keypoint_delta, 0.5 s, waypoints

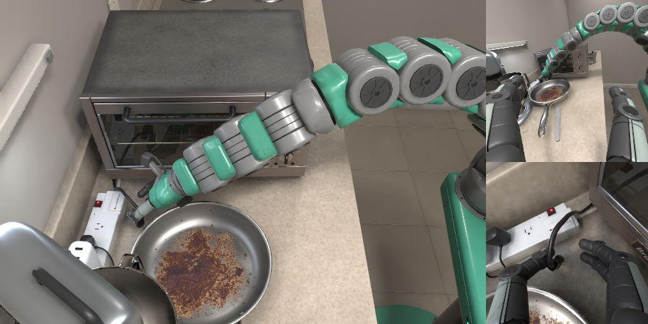R -211 735 504, -67 73 13, 37 18 91, 37, tips 0 -27 145, 12 26 146, -12 28 146. L 179 521 69, -31 7 95, 93 22 29, 126, tips 0 75 145, 12 -74 147, -12 -74 147. Camera 1684, 1 76 65, 100 -1 0

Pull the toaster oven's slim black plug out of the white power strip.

R544437480481489461509502540t500479500i500522500m500520500 L500500500
